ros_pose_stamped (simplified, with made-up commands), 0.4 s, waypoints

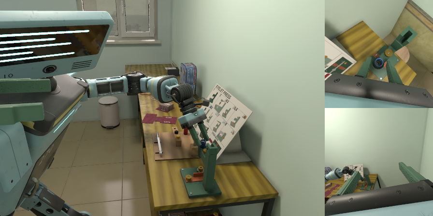R 333 -393 1317, 93 37 -7, 37 -93 2, 110. L 667 92 951, 40 -42 -82, -72 -69 0, 42. Base. Camera 512 -693 1431, -1 92 -40, 100 1 1
right_pose: {position: {x: 0.3329, y: -0.3926, z: 1.3172}, orientation: {x: -0.717, y: -0.145, z: -0.671, w: 0.119}}
right_gripper: {position: 0.1100}
left_pose: {position: {x: 0.6673, y: 0.0920, z: 0.9515}, orientation: {x: 0.876, y: -0.375, z: 0.278, w: 0.119}}
left_gripper: {position: 0.0424}
base: {forward: 0.0000, left: 0.0000, turn_left: 0.000}

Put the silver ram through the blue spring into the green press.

right_pose: {position: {x: 0.3324, y: -0.3923, z: 1.3174}, orientation: {x: -0.717, y: -0.145, z: -0.672, w: 0.119}}
left_pose: {position: {x: 0.6443, y: 0.1459, z: 0.9697}, orientation: {x: 0.888, y: -0.323, z: 0.309, w: 0.111}}
base: {forward: 0.0001, left: 0.0000, turn_left: 0.000}
